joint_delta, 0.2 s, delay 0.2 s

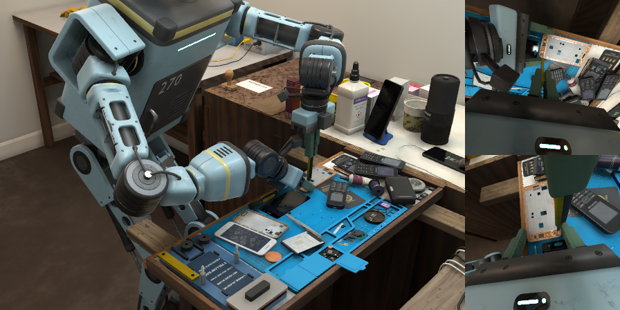R joints 77 33 -79 106 -120 38 -7, 459 27 780, 20 74 -64, 97 -26 0, 67. L joints 106 15 -82 93 79 -95 61, 488 18 885, 1 0 -100, 27 96 0, 6. Torso joints 398. Base. Camera 945 -1145 1535, -45 76 -47, 86 51 0

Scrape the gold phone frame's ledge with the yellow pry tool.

R502498499497503501498490 L496587500527508512442494 B500500500
